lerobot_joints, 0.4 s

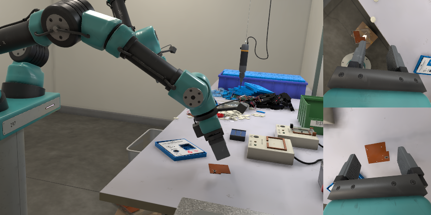R joints 12 63 57 159 -31 -4, 866 -298 67, 45 2 -89, 5 -100 0, 84. L joints -13 37 119 -80 38 -65, 639 165 183, 36 24 -90, 55 -83 0, 48. Camera 787 -1187 384, -11 97 -23, 99 12 6
{"right_j1.pos": 12.1, "right_j2.pos": 62.7, "right_j3.pos": 56.9, "right_j4.pos": 159.1, "right_j5.pos": -31.3, "right_j6.pos": -4.5, "right_grip.pos": 89, "left_j1.pos": -13.1, "left_j2.pos": 36.6, "left_j3.pos": 119.3, "left_j4.pos": -80.0, "left_j5.pos": 37.5, "left_j6.pos": -65.4, "left_grip.pos": 51}

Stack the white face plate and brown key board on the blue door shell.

{"right_j1.pos": 12.2, "right_j2.pos": 63.8, "right_j3.pos": 56.0, "right_j4.pos": 159.2, "right_j5.pos": -31.2, "right_j6.pos": -4.5, "right_grip.pos": 89, "left_j1.pos": -13.1, "left_j2.pos": 36.6, "left_j3.pos": 119.3, "left_j4.pos": -80.0, "left_j5.pos": 37.5, "left_j6.pos": -65.4, "left_grip.pos": 51}
